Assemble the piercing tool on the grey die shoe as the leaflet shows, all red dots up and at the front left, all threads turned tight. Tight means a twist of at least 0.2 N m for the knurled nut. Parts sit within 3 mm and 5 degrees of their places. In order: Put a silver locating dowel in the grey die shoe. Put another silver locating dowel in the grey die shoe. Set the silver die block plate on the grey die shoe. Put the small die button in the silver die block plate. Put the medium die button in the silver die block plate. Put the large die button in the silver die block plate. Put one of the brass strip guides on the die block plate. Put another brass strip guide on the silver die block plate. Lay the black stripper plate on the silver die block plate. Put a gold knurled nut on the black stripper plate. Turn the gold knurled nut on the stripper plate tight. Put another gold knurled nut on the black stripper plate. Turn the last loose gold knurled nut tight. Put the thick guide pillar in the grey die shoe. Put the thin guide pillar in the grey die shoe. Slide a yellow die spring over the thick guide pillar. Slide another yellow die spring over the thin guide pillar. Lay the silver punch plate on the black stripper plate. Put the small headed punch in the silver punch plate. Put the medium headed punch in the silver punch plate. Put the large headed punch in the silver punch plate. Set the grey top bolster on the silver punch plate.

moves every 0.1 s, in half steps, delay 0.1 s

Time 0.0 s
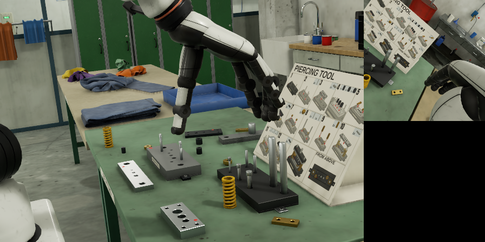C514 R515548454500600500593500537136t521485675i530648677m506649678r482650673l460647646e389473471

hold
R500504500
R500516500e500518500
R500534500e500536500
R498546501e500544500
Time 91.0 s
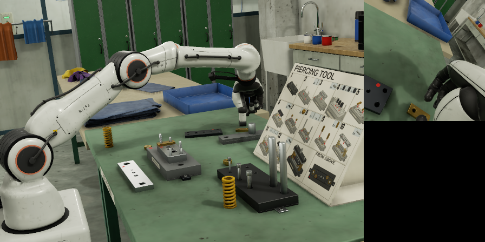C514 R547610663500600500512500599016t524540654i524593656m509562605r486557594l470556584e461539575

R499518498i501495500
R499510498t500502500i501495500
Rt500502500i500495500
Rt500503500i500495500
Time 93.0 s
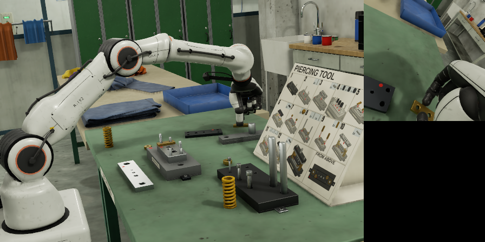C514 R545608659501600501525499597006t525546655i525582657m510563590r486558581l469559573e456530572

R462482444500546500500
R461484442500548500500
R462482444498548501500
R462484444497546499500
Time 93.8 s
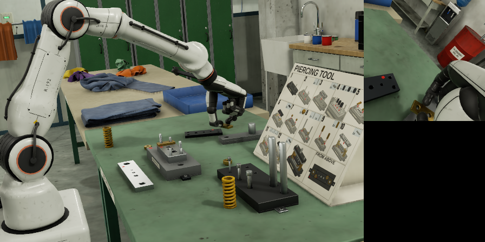C514 R530602635501600502582498557006t525546655i525582657m510564589r486560580l469559572e427502556

R467486448496542500500
R464484447496544500500
R465484444497548502500
R465484444497548502500
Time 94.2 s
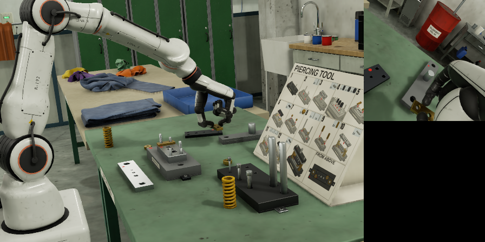C514 R522599624500600502596499527006t525546655i525582657m510564589r486560580l469559572e416497550

R465484442496548500500
R465482442496548500500
R465484442497550502500
R465484444497548502500
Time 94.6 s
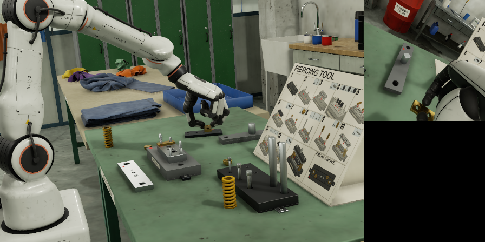C514 R514596611501600502599499490006t525546655i525582657m510564589r486560580l469559572e408495545

R463484443497548502500
R463484443495548503500
R466486443495550503500
R466486443497550502500
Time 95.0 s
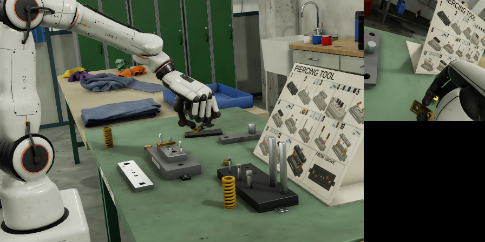C514 R506593599501600502589500455006t525546655i525582657m510564589r486560580l469559572e403494541

R465484442498548504500
R463484443498548504500
R463484443498550504500
R465486444498550504500
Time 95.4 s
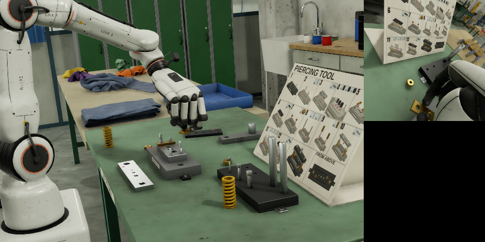C514 R498590587501600502566501425006t525546655i525582657m510564589r486560580l469559572e400493539

R466486443495548503500
R469490448495542503500
R473498455498538504500
R483510471498526504500
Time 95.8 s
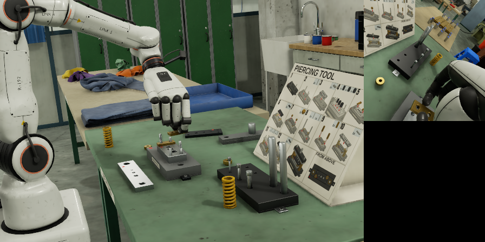C514 R491588575501600501537501407006t525546655i525582657m510564589r486560580l469559572e399493537

R492520486498512504500
R497516495
R499506498498502501500
R500498500
